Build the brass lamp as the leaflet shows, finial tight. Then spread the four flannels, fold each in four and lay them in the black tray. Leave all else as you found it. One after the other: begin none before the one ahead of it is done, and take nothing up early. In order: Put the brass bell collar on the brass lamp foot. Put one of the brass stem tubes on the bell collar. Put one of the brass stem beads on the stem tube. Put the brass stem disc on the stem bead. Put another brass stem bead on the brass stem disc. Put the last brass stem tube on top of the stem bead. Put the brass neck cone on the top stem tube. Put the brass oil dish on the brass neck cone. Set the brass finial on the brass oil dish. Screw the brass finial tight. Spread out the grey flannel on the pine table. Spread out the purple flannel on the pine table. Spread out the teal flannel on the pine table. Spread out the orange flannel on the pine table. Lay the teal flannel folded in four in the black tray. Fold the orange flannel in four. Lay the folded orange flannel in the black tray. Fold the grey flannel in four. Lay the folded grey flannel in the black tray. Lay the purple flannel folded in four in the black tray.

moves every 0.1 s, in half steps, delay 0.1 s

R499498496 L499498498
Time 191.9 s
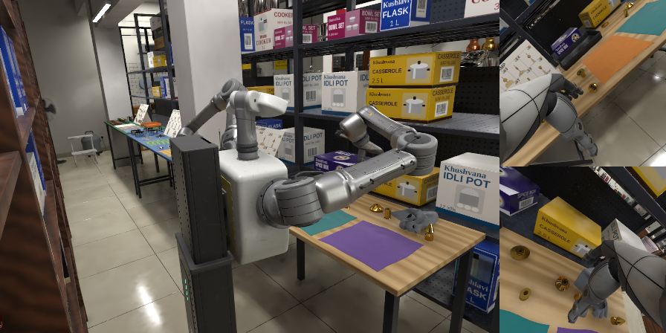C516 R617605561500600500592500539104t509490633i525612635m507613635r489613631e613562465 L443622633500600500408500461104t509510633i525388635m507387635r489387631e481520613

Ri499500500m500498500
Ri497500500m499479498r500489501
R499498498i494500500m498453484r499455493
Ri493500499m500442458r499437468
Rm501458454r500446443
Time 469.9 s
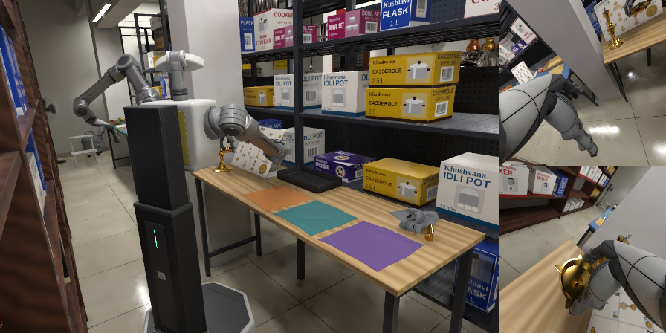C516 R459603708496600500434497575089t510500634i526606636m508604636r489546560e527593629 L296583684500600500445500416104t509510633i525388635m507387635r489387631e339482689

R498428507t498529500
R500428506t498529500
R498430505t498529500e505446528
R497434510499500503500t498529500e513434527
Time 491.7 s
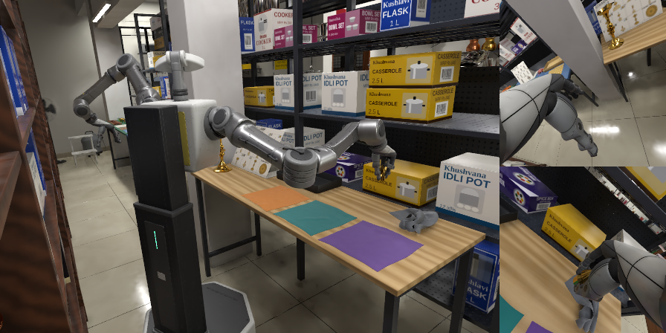C516 R622604553502600502575497566018t516534634i525568635m506569635r489547560e536571483 L297583684500600500445500416104t509510633i525388635m507387635r489387631e340482689

R454476585503478501500t501519494e523482515
R454476585501478502500t500519494
R455476587501476502500t500519494
R455476587503476501500t500519494
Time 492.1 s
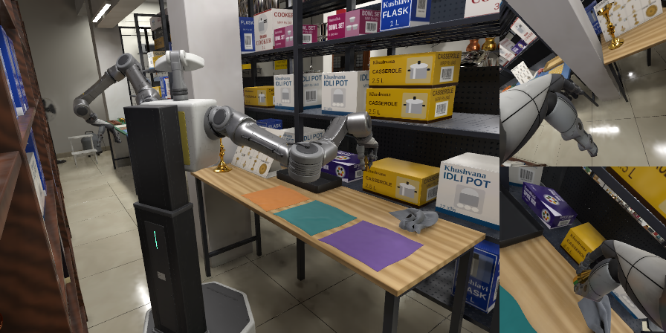C516 R613600572502600502563497578018t516534634i525568635m506569635r489547560e542567487 L297583684500600500445500416104t509510633i525388635m507387635r489387631e339482689

R454474585502476499500t500519494
R454476585502476499500t500519494
R454476585503476501500t500519494
R454474585503476501500t500519494
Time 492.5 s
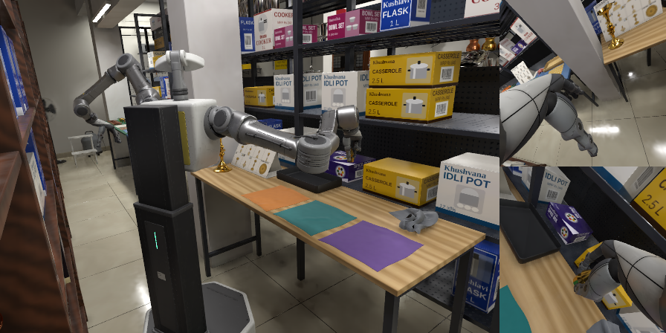C516 R603595592501600503548497588018t516534634i525568635m506569635r489547560e550562494 L297583684500600500445500416104t509510633i525388635m507387635r489387631e339482689

R454474585502476499500t500519494
R455474587502476499500t500519494
R454476585503478501500t500519494
R454476585503478501500t500519494
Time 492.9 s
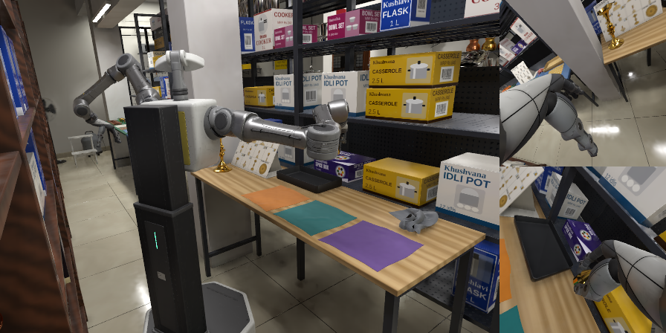C516 R593590611501600503531497595018t516534634i525568635m506569635r489547560e559554504 L297583684500600500445500416104t509510633i525388635m507387635r489387631e339482689

R453474583503476501500t500519494
R450474580502476499500t500519494
R443476574502476499500t500519494
R434478567503474501500t499519494
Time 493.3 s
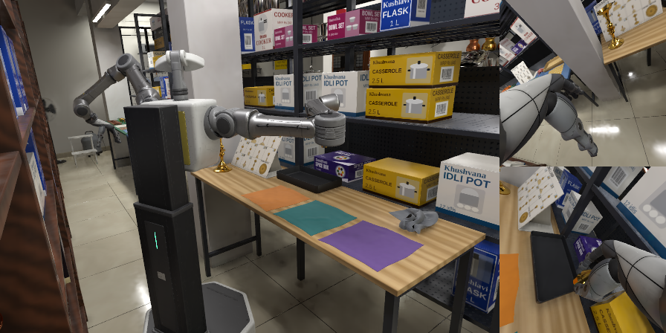C516 R582586629500600502514498599018t516534634i525568635m506569635r489547560e567550518 L297583684500600500445500416104t509510633i525388635m507387635r489387631e339482689

R424480558503474501500t499519494
R417480552503474501500t499519494
R416480548503474501500t499519494
R415482546503474501500t499519494
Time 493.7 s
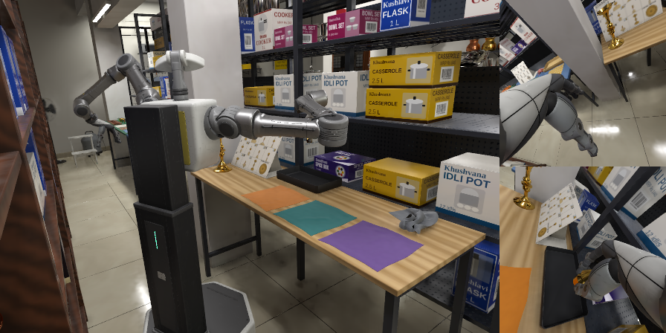C516 R565582641499600503494497600018t516534634i525568635m506569635r489547560e572555531 L297583684500600500445500416104t509510633i525388635m507387635r489387631e339482689

R413482545503474501500t499519494
R413482545501474502500t499519494
R413482545500474500500t499519494
R415482546500474500500t499519494
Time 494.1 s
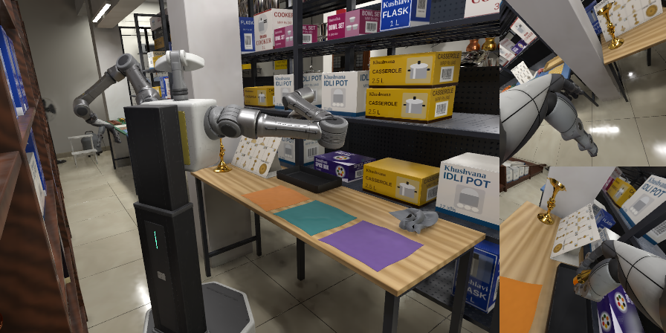C516 R546579652499600503475497597018t516534634i525568635m506569635r489547560e575559549 L296583684500600500445500416104t509510633i525388635m507387635r489387631e339482689

R415482546501474502500t499519494
R414482545503474501500t499519494
R414482545503474501500t499519494
R414482545501474502500t499519494
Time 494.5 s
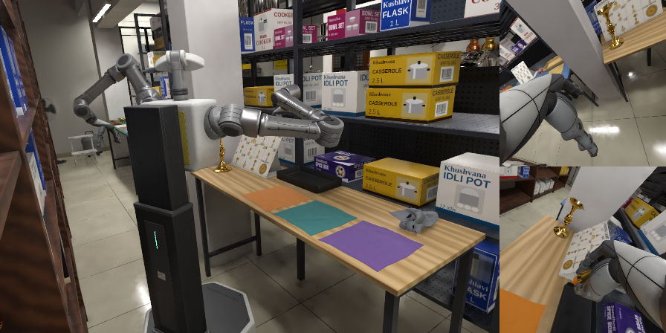C516 R527576663499600503456497590018t516534634i525568635m506569635r489547560e574561569 L296583684500600500445500416104t509510633i525388635m507387635r489387631e339482689

R414482545501474502500t499519494
R414482545503474501500t498519494
R414482545503474501500t498519494
R416482544501474502500t498519494
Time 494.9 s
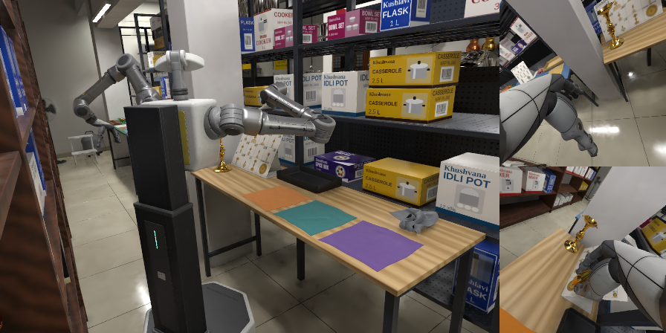C516 R508572674498600502439497579018t516534634i525568635m506569635r489547560e570561591 L296583684500600500445500416104t509510633i525388635m507387635r489387631e339482689

R416482542500474500500t498519494
R419482541502476499500t498519494e455498593
R434486535503480501500t498519494e461500571
R453490523501486502500t498519494
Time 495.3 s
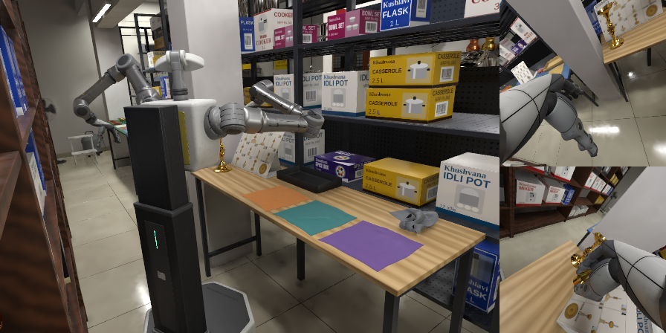C516 R490569684498600501425497566018t516534634i525568635m506569635r489547560e561560610 L296583684500600500445500416104t509510633i525388635m507387635r489387631e339482689

R476492510501492502500t498519494
Rt498519494
Rt498519494
Rt498519494
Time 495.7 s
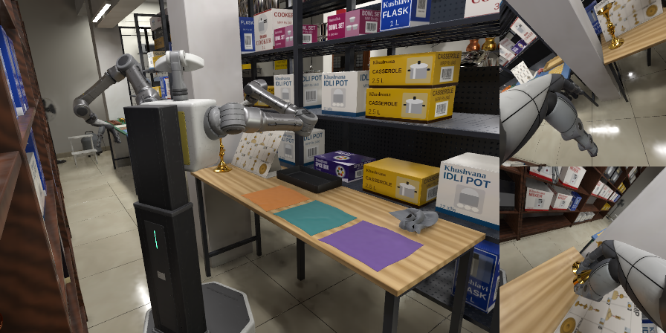C516 R485568686497600501422497562018t516534634i525568635m506569635r489547560e559559613 L296583684500600500445500416104t509510633i525388635m507387635r489387631e339482689

Rt498519494
Rt498519494
R502496495t498519494
Rt498519494
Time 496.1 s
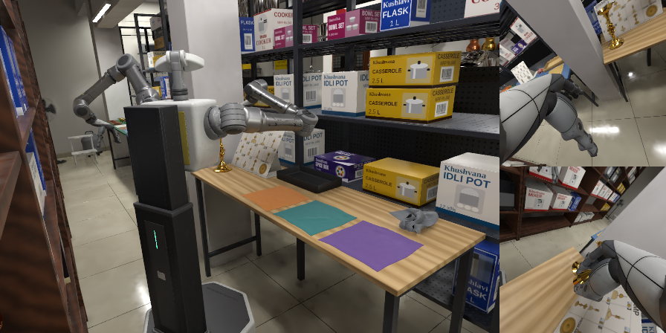C516 R485568686497600501422497562018t516534634i525568635m506569635r489547560e560559613 L296583684500600500445500416104t509510633i525388635m507387635r489387631e339482689

Rt497519494
Rt497519494
Rt497519494
Rt497519494
Rt497519494 B501503500
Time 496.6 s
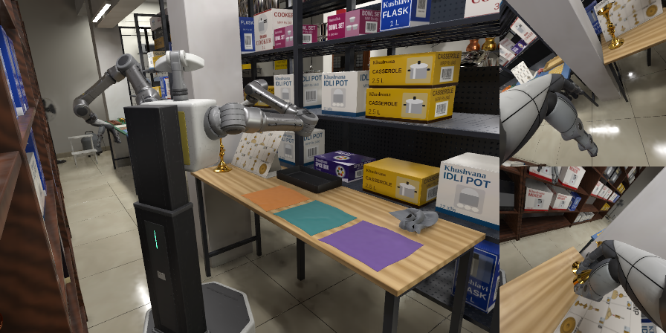C516 R485568686497600501422497562018t516534634i525568635m506569635r489547560e560559613 L296583684500600500445500416104t509510633i525388635m507387635r489387631e339482689

Rt497519494 B506513500
R499498498t497519494 B512526500
Rt497519494 B517538500
Rt497519494 B520547499
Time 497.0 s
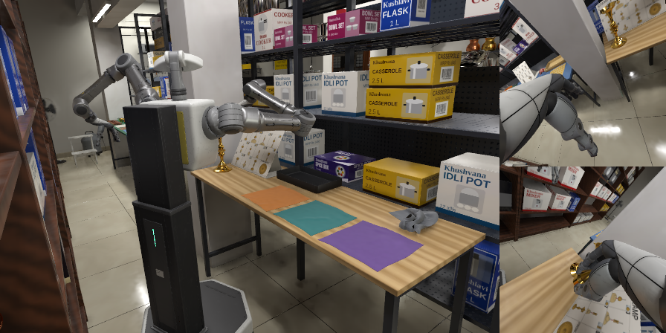C516 R480568694496600502422496562018t516534634i525568635m506569635r489547560e554559623 L291582693500600500446500416104t509510633i525388635m507387635r489387631e333482698

Rt497519494 B523552499
Rt497519494 B523552500
Rt497519494 B521548500
Rt497519494 B518542500
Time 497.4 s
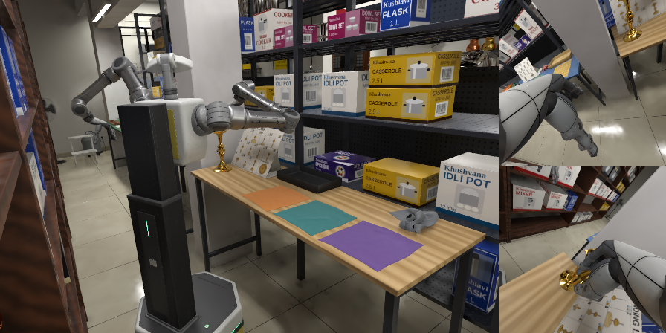C516 R466569716497600501422497562018t516534634i525568635m506569635r489547560e540559643 L277584715500600499445500416104t509510633i525388635m507387635r489387631e320482719

Rt497519494 B514532500
Rt497519494 B508518500
Rt496519494
Rt496519494
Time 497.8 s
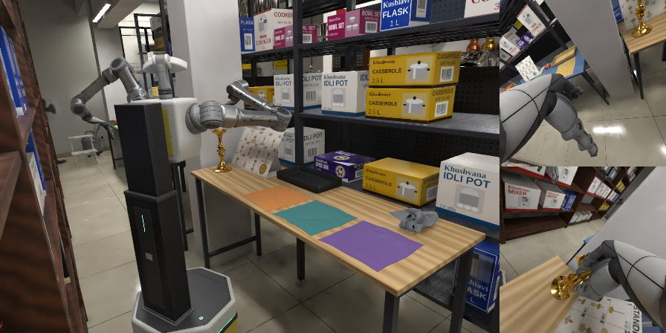C516 R460569725497600501422497562018t516534634i525568635m506569635r489547560e535559650 L271584723500600499445500416104t509510633i525388635m507387635r489387631e315482727

Rt496519494
Rt496519494
Rt496519494
Rt496519494
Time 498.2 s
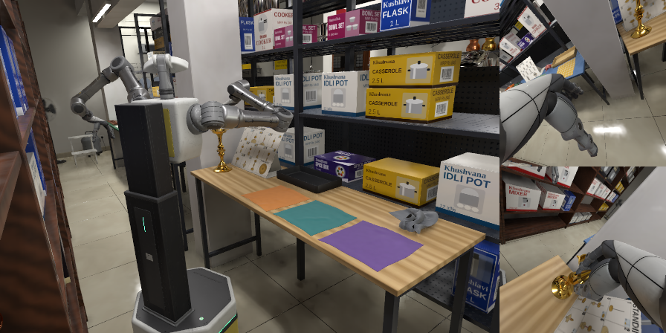C516 R461568724497600501422497562018t516534634i525568635m506569635r489547560e535559651 L272583722500600500445500416104t509510633i525388635m507387635r489387631e315482727

Rt496519494
Rt496519494
Rt496519494
Rt496519494
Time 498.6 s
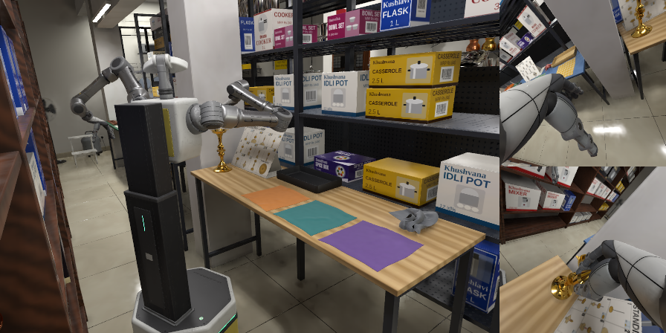C516 R461568724497600502422497562018t516534634i525568635m506569635r489547560e535559651 L272583722500600500445500416104t509510633i525388635m507387635r489387631e315482727

R498498501500498500500t496519494
R495498504500490500500t496519494
R493498509500482500500t496519494
R489498515500474500500t496519494
